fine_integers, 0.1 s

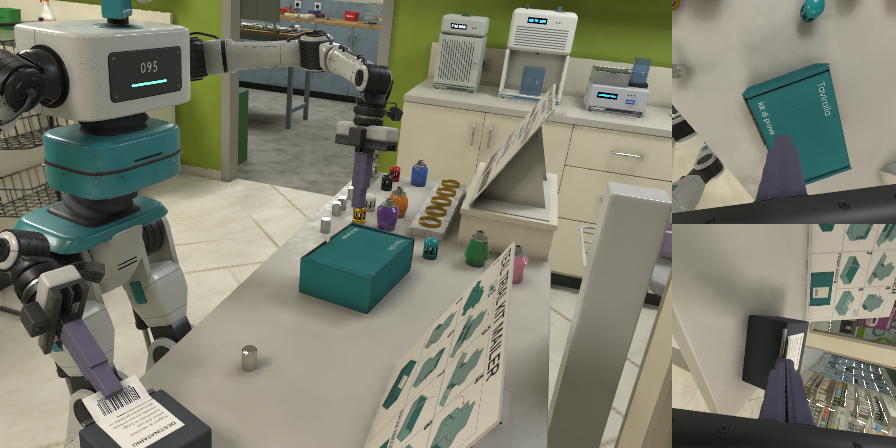R 534 -495 890, 87 -22 -44, 43 -10 90, 0. L 564 175 960, 5 -19 -98, 98 -18 9, 0. Base. Camera 1065 -954 1415, -41 83 -38, 88 47 8
53422,-49539,88991,16734,13168,8161,26,56361,17531,95953,22779,18918,-1166,0,0,0,0

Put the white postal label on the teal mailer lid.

51994,-49126,88826,17005,13368,7983,37,56347,17516,95990,22780,18917,-1161,0,15,-4,0
